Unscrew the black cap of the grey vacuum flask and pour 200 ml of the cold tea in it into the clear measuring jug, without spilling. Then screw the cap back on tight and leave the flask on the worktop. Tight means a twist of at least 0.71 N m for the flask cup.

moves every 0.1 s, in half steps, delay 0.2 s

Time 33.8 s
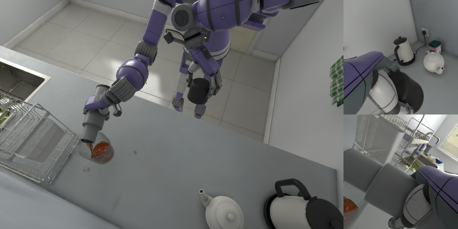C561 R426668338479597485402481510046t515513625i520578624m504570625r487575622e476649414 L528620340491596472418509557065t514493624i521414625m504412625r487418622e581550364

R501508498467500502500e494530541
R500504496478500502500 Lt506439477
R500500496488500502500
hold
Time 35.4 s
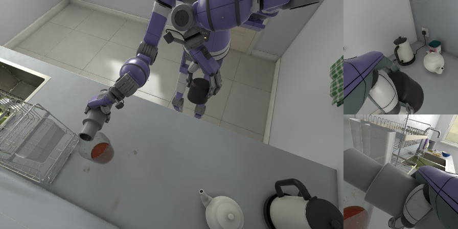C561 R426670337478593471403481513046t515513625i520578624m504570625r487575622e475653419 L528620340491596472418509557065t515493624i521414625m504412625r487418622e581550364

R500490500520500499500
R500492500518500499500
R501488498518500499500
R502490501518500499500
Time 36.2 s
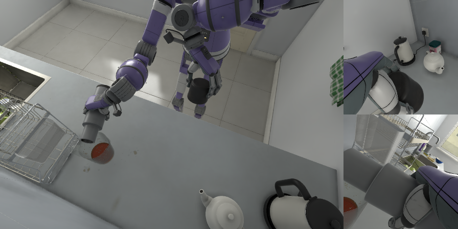C561 R426668338480598493402481509046t515513625i520578624m504570625r487575622e474646411 L528620340491596472418509557065t515493624i521414625m504412625r487418622e581550364

R501494498506500500500
R503494499506500500500
R502494501506500500500
R500494500506500500500
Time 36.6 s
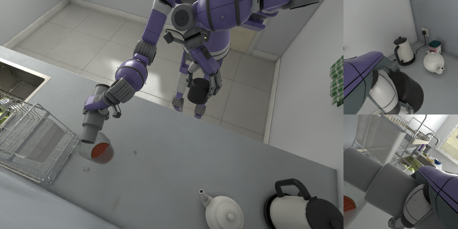C561 R426667338480598497402480508046t515513625i520578624m504570625r487575622e474644410 L528620340491596472418509557065t515493624i521414625m504412625r487418622e581550364

R500494500505500498500
R501494498505500498500
R501494498507500499500
R501492498506500500500
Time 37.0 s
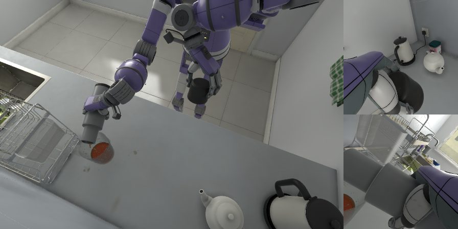C561 R426666338481598501402481507046t515513625i520578624m504570625r487575622e474642408 L528620340491596472418509557065t515493624i521414625m504412625r487418622e581550364

Lt507439477
R502496501500500500500
R501504503491500501500
R500508504480500501500
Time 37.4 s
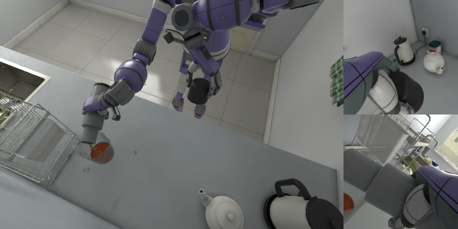C561 R426666338481598503402480507046t515513625i520578624m504570625r487575622e474641407 L528620340491596472418509557065t516493624i521414625m504412625r488418622e581550364

R500514506469500503500
R500512504464500503500e497548551
R499514502462500504500e499546551
R499510497462500504500e503540546
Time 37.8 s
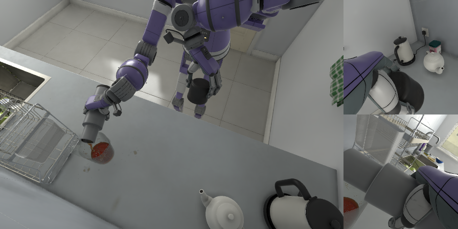C561 R426669338479597485402481510046t515513625i520578624m504570625r487575622e474649414 L528620340491596472418509557065t517493624i521414625m504412625r488418622e581550364

R499508497467500502500e507530537
R501504498476500501500e505520526
hold
hold
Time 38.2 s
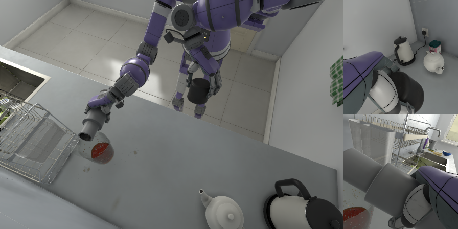C561 R426670336478590463403482514046t515513625i520578624m504570625r487575622e475655422 L528620340491596472418509557065t517493624i521414625m504412625r488418622e581550364

R501496498500500500500 Lt504439477r502509498
hold
hold
hold
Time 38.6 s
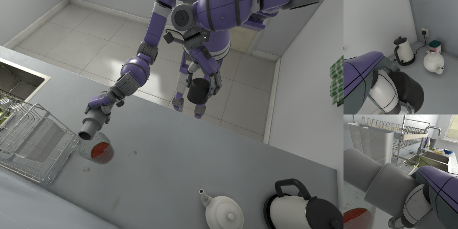C561 R426670336478589461403482515046t515513625i520578624m504570625r487575622e475656422 L528620340491596472418509557065t516493624i521414625m504412625r488418621e581550364

hold
hold
hold
hold
